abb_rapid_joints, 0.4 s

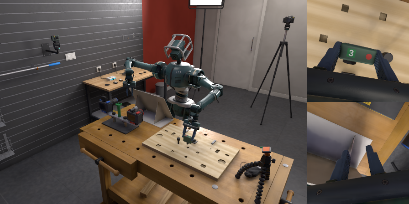R joints 114 37 -109 89 -71 87 10, 502 -193 234, 0 -1 -100, 61 -79 0, 32. L joints 90 62 -102 68 -89 56 10, 595 485 110, 41 1 -91, 4 -100 0, 62. Torso joints 480. Base. Camera 1753 1172 969, -69 -60 -40, -65 76 -1
T_ROB_R: MoveAbsJ [114.3,37.4,-109.5,89.4,-70.9,86.6,10.2], vmax, fine, tool0;
T_ROB_R: g_MoveTo 31.9;
T_ROB_L: MoveAbsJ [90.5,61.7,-101.7,68.1,-89.5,55.9,10.0], vmax, fine, tool0;
T_ROB_L: g_MoveTo 61.5;
Set_torso [479.7];
Set_base [0.0,0.0,0.0];

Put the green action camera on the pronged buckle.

T_ROB_L: MoveAbsJ [99.8,57.8,-101.0,76.5,-97.5,68.6,34.3], vmax, fine, tool0;
T_ROB_L: g_MoveTo 51.6;
Set_base [0.0,0.1,0.0];
